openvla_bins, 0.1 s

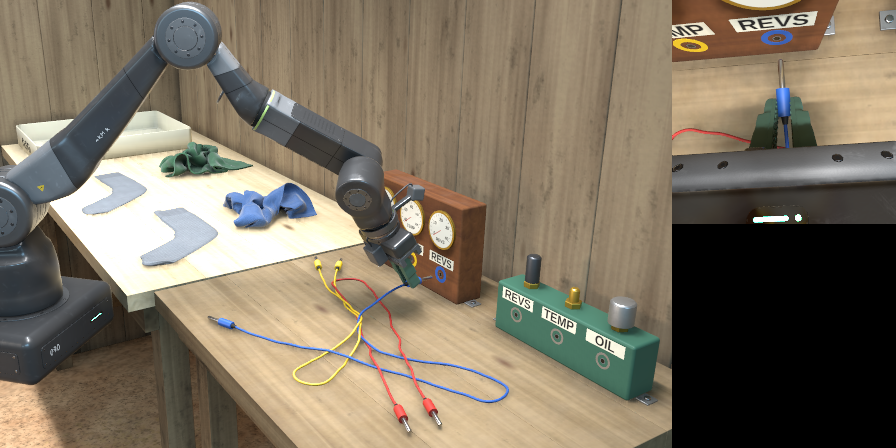R 135 100 1386, 43 72 54, 53 28 -80, 12. Base. Camera 1474, 0 -94 -34

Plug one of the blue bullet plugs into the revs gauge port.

131 127 130 128 128 128 0 128 128 128
